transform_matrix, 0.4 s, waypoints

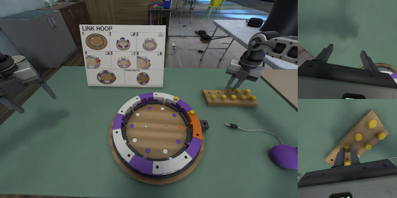R 537 -380 60, -1 0 -100, -55 -83 0, 17. L 361 391 130, 0 0 -100, 69 -72 0, 83. Base. Head 2 47. Camera 120 2 417, 68 2 -73, 3 -100 0
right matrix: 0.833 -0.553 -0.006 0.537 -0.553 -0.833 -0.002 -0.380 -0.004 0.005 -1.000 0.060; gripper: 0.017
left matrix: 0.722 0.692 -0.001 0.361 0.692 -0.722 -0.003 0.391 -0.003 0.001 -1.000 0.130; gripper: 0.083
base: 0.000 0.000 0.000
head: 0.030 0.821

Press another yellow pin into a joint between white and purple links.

right matrix: 0.833 -0.553 -0.005 0.531 -0.553 -0.833 -0.002 -0.322 -0.003 0.004 -1.000 0.105; gripper: 0.000
head: 0.028 0.821
